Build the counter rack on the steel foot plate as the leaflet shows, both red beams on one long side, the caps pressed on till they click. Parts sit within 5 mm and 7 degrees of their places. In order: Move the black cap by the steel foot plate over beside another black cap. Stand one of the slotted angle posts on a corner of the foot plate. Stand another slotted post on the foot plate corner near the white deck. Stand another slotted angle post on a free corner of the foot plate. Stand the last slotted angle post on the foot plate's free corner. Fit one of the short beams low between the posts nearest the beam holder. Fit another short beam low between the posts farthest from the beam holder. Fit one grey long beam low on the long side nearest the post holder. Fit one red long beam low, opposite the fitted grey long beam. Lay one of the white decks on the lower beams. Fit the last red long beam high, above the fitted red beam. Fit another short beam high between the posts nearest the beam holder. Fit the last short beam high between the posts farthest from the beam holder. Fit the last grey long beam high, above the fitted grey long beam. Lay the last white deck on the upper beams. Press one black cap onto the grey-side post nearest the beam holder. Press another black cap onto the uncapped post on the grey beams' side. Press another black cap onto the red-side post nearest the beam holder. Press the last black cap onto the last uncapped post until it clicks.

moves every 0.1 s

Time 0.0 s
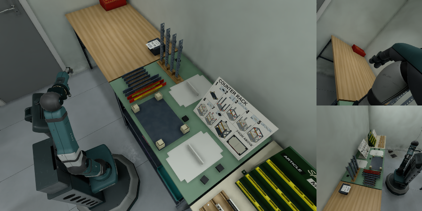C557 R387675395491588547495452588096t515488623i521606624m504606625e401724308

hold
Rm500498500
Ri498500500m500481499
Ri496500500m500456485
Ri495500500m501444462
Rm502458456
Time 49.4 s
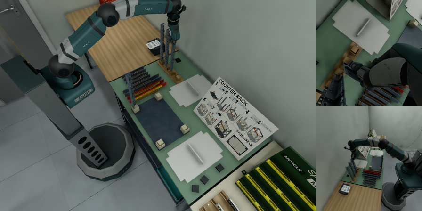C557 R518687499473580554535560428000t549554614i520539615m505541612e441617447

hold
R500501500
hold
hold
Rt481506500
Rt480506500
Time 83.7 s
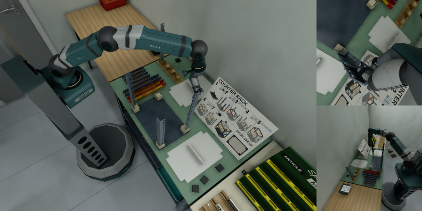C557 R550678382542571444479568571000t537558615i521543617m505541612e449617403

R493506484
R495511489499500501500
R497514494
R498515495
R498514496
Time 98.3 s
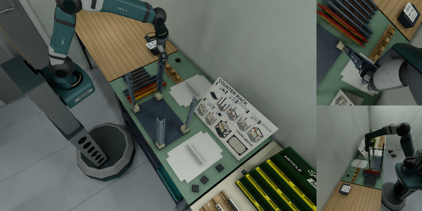C557 R510674436541576449479562576000t531558616i518547619m505542612e416587422

R498500499
R498502499
R499504500
R499505501
R499505501
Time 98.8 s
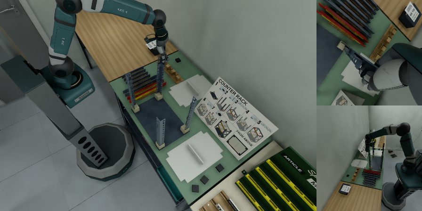C557 R510676435541576449479562576000t531558616i518547619m505542612e416587422

R499503501
R499501501
R499500501
hold
hold
R496500505
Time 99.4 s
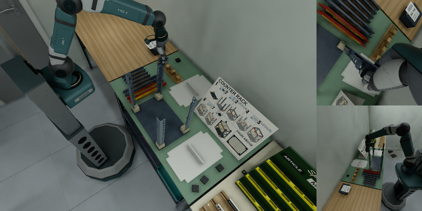C557 R509677435541576449479562576000t531558616i518547619m505542612e417587422

R493501508501501501500
R490503511
R490505512501500501500
R493509509
R496512505
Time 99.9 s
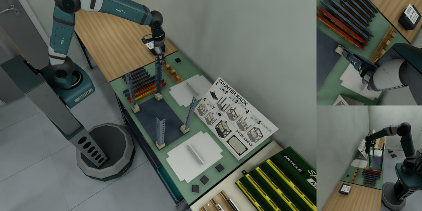C557 R506680439541576450480561576000t531558616i518547619m505542612e415587423

R498513503
R499513502
R499512502
R499510503
hold
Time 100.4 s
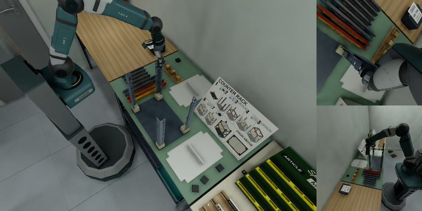C557 R506686439541576450480561576000t531558616i518547619m505542612e417588423

R498501503
hold
R499501502
Rt491496502i500499500m500494490
Rt515491502i500499500m500487485
Rt514488503i501500500m500486482
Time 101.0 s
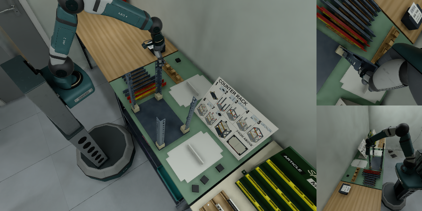C557 R506686439541576450480561576000t534556617i518546619m505536604e417588423

Rt514487503i500501500m500490484
R500501501500500500500t512497499i500503501m500496488
R500500500t507505496i499503501m500500491
Rt502508496i500501500m500501492
Rt498507497m500502492
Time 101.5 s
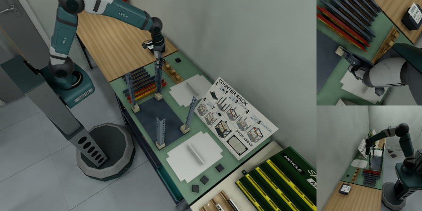C557 R505687440541576450479561576000t551550616i518548619m505527584e418588424

Ri500498500m500502493
Rm500503493
Ri500499500m500503494
Rm500504494
Rm500504494
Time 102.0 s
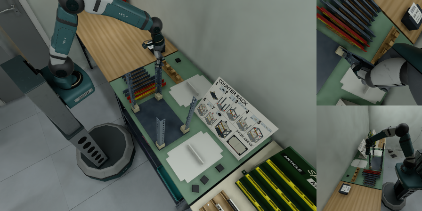C557 R505687440541576450479561576000t549554615i518547619m505532573e418588424

Rm500504495
Rm500505495
Rm500505495
R500500499
Rm500502498
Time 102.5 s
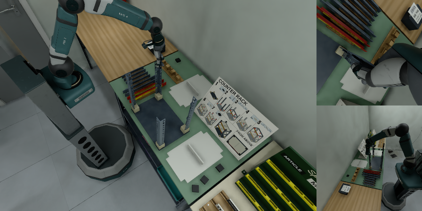C557 R505687439541576450479561576000t549554615i518547619m505539564e418588424

hold
hold
R500492500t499501500
R500484500
R500474500
R498469502500499500500t500500499
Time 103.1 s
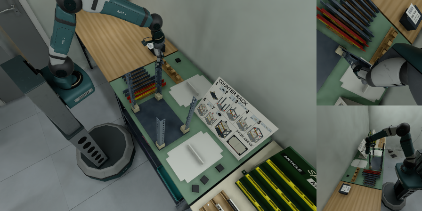C557 R505681439541576450479561576000t548555615i518547619m505540564e415587423

R492473508499494501500t499500500
R485483515498488502500t498499501i501500501
R478502523497483502500t497499501
R473519529497479502500t497500501
R469535534496476502500i501500501
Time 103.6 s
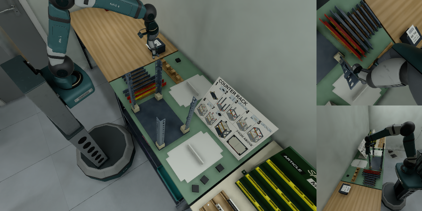C557 R497677448550576458461563567000t546554615i519547620m505540564e409584424

R467544537496474502500
R466550537496474503500t499500500
R466551537496474503500
R466551537497474502500
R466551536497475502500
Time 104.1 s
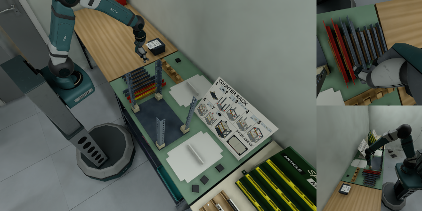C557 R480702468562576479433564537000t544555615i520547621m505540564e411587434

R466552536497475502500
R467551536497475502500
R467551536498475501500
R467551535498475501500
R468550535497475502500
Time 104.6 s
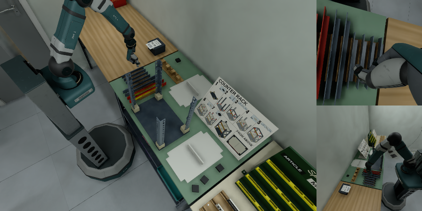C557 R462729487563577505422563500000t544555615i520547621m505540564e416598452

R469550535497475502500
R472545532498478501500
R476538526499481501500
R483526518499487501500
R490516511499492501500
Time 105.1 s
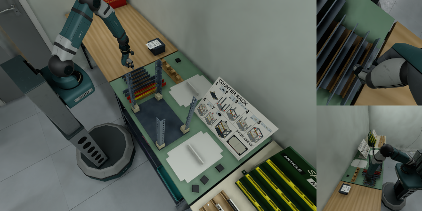C557 R448751502556580523426560470000t544555615i520547621m505540564e417613469

R496508505500496500500
R499502502
hold
hold
R500503500
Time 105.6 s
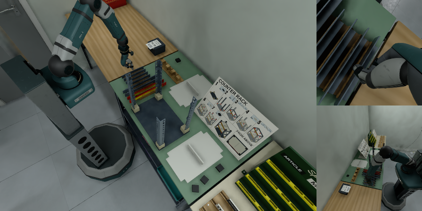C557 R447753504555580525427560467000t544555615i520547621m505540564e416614471

R500506500
R500512500
R500516500
R500517500
R500514501
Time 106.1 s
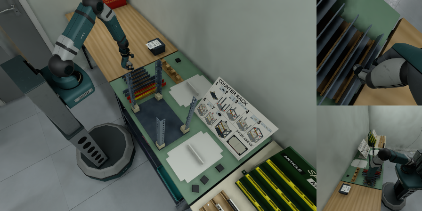C557 R447759504555580525427560467000t544555615i520547621m505540564e418619474

R500511499
R500507498
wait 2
R500500500
hold
Rt489500502
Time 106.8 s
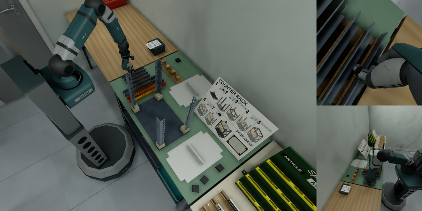C557 R447763504555580525427560467000t544555615i520547621m505540564e419622475

Rt483500502
Rt484501502
Rt481502500i501500500
Rt481503498
Rt481502498i502500500
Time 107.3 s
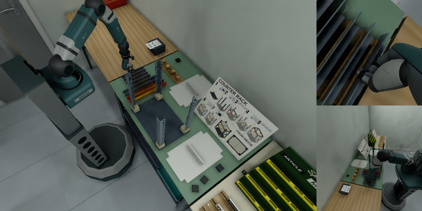C557 R447763503555580525427560467000t534554617i520547621m505540564e419622475

Rt482503498
Rt482504498
Rt486503499
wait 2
R501494499
R502487498
R501478497
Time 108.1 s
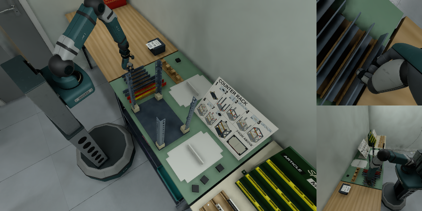C557 R447760503555580525428560467000t535553616i521547621m505540564e419620474

R501471497
R501471496500503500500
R502474494500507500500
R505474487500513500500
R509470479500520500500
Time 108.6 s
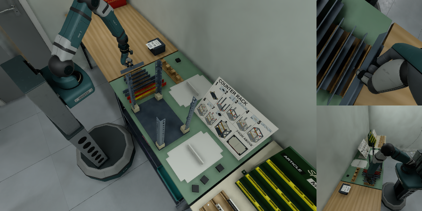C557 R449746500557579520425561475000t535553616i521547621m505540564e416609466

R513463469500528500500
R516457464500534500500
R518455460500538500500
R519454458501541500500
R520454457501541500500
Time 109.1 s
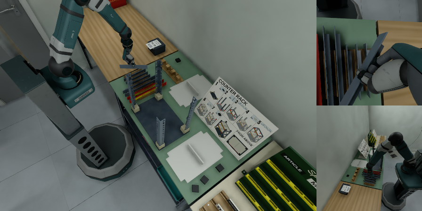C557 R457725480559579484424561524000t535553616i521547621m505540564e413594448

R521453456501541500500
R522453456501542500500
R523452456501542500500
R523452456501542500500
R524451457501542500500
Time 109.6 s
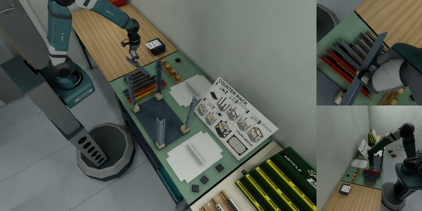C557 R468700456533580449462560570000t535553616i521547621m505540564e407584429

R524451457501542499500
R524451457502542499500
R525452455502542499500
R526456454502543499500
R526465452502544499500
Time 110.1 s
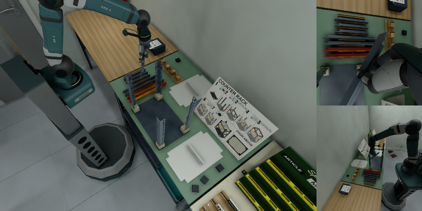C557 R479675433490581443523558578000t535553616i521547621m505540564e402581419

R525476452502544499500
R522490455502540500500
R518504462502535500500
R513521471501529500500
R507536480501523501500
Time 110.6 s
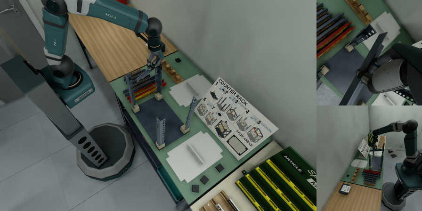C557 R488673413457583465568556547000t535553616i521547621m505540564e410583413

R501552490501517502500
R497562499501512502500
R493567506500508502500
R491565510500505502500
R491557510500502502500
